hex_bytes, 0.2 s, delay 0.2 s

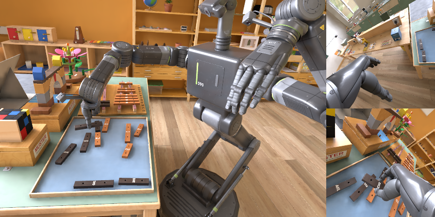R -289 476 783, 1 100 0, -43 0 90, 11, tips 15 28 124, 15 63 126, 6 44 68, -10 41 60, -22 40 54. L 206 184 450, 0 100 0, 76 0 65, 96, tips 15 12 123, 21 -106 124, 4 -106 125, -13 -107 122, -28 -104 102. Base. Camera 586, 3 44 90, 100 -7 0

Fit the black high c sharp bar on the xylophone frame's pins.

7F98EF7F6800800800FFF800800800800800800800800800800800800800800800800800800800800800000800800800800800800800800800800800800800800800800800800
